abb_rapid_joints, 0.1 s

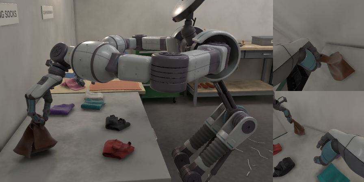R joints 111 64 -83 114 95 -42 37, 688 -138 991, -21 54 -82, 94 35 -1, 39, tips 21 28 153, 30 88 155, 6 88 155. L joints 124 54 -92 96 56 -91 90, 834 381 998, 0 0 -100, -66 -75 0, 4, tips 18 -46 152, 29 -70 154, 6 -71 153. Torso joints 392. Base. Camera 586 1332 1394, -12 -95 -30, -99 12 1
T_ROB_R: MoveAbsJ [111.2,64.3,-82.8,114.2,95.2,-42.3,37.3], vmax, fine, tool0;
T_ROB_R: g_MoveTo 39.4;
T_ROB_R: Set_thumb [20.7,28.3,153.3];
T_ROB_R: Set_index [30.1,88.1,154.7];
T_ROB_R: Set_middle [5.6,88.1,154.7];
T_ROB_L: MoveAbsJ [124.5,54.0,-92.3,96.1,55.5,-91.2,90.3], vmax, fine, tool0;
T_ROB_L: g_MoveTo 4.5;
T_ROB_L: Set_thumb [18.4,-45.7,152.0];
T_ROB_L: Set_index [29.4,-70.4,154.0];
T_ROB_L: Set_middle [6.3,-70.8,152.5];
Set_torso [392.4];
Set_base [0.0,0.0,0.0];

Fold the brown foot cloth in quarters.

T_ROB_R: MoveAbsJ [111.2,64.2,-82.9,114.1,95.2,-42.2,37.3], vmax, fine, tool0;
T_ROB_R: g_MoveTo 39.8;
T_ROB_R: Set_thumb [21.0,28.5,153.3];
T_ROB_R: Set_index [30.0,87.7,154.7];
T_ROB_R: Set_middle [5.6,87.8,154.0];
T_ROB_L: MoveAbsJ [127.0,52.5,-91.3,96.9,57.5,-95.7,91.8], vmax, fine, tool0;
T_ROB_L: g_MoveTo 0.0;
T_ROB_L: Set_thumb [23.8,-67.3,143.9];
T_ROB_L: Set_index [29.7,-55.6,148.4];
T_ROB_L: Set_middle [6.5,-66.0,150.6];
Set_base [0.0,-0.1,0.0];
